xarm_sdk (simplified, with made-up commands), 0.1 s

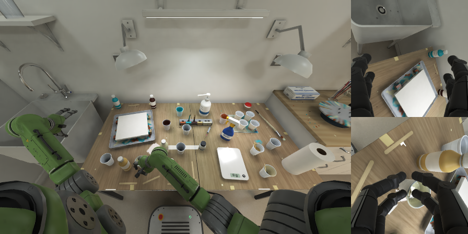R 359 215 100, 10 54 -83, 52 69 51, 8, tips 18 -13 146, 18 12 147, -18 11 147, -18 -13 146. L 536 625 311, 64 30 -71, 77 -29 57, 126, tips 18 74 147, 18 -74 147, -18 -74 147, -18 74 147. Base. Head 0 48. Camera 111 2 833, 67 0 -74, 0 -100 0
right.set_servo_cartesian([358.7, 214.9, 100.0, 148.4, -12.2, 150.5])
right.set_gripper_position(55)
right.move_thumb(18.4, -12.6, 146.3)
right.move_index(18.4, 11.6, 146.6)
right.move_middle(-18.4, 11.4, 146.8)
right.move_ring(-18.4, -13.2, 146.3)
left.set_servo_cartesian([536.1, 625.4, 310.7, 141.2, -24.6, 87.9])
left.set_gripper_position(850)
left.move_thumb(18.4, 74.0, 146.6)
left.move_index(18.4, -74.1, 146.5)
left.move_middle(-18.4, -74.1, 146.5)
left.move_ring(-18.4, 74.1, 146.5)
base.move(0.0, 0.0, 0.0)
head.move(0.0, 48.0)

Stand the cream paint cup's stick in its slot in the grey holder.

right.set_servo_cartesian([358.8, 215.0, 100.1, 148.4, -12.2, 150.5])
right.set_gripper_position(4)
right.move_thumb(18.4, -8.6, 146.3)
right.move_index(18.4, 6.6, 146.6)
right.move_middle(-18.4, 6.5, 146.8)
right.move_ring(-18.4, -9.2, 146.3)
left.set_servo_cartesian([536.1, 625.4, 310.8, 141.2, -24.7, 88.0])
base.move(-0.1, -0.2, 0.0)
